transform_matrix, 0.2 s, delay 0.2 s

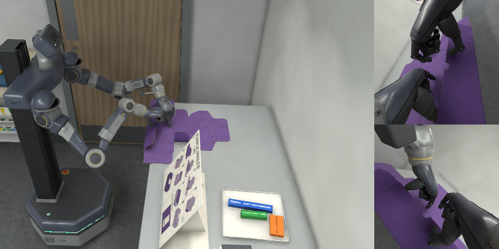R 590 -22 856, 29 12 -95, 88 35 32, 29, tips 16 17 106, 16 78 107, 6 44 74, -10 40 66, -21 39 60. L 615 60 814, 5 2 -100, -59 80 -1, 70, tips 15 12 122, 15 -101 125, 6 -43 75, -10 -40 66, -21 -39 59. Base. Camera 711 -1566 2001, 2 80 -60, 100 1 4
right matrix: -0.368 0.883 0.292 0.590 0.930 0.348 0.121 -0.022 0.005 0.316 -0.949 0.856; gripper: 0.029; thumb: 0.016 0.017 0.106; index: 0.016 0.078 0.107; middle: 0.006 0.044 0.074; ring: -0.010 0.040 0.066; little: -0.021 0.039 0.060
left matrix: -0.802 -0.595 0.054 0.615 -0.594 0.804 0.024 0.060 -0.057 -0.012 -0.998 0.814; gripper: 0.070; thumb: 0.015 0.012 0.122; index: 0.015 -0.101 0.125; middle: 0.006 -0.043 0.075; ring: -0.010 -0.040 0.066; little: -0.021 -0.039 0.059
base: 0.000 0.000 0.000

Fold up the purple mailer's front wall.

right matrix: -0.375 0.883 0.281 0.593 0.927 0.357 0.115 -0.023 0.001 0.304 -0.953 0.863; gripper: 0.027; thumb: 0.015 0.018 0.106; middle: 0.006 0.044 0.075; little: -0.021 0.039 0.059
left matrix: -0.802 -0.596 0.043 0.615 -0.595 0.803 0.032 0.061 -0.053 0.000 -0.999 0.803; gripper: 0.055; thumb: 0.016 0.008 0.124; index: 0.016 -0.091 0.127; middle: 0.006 -0.043 0.074
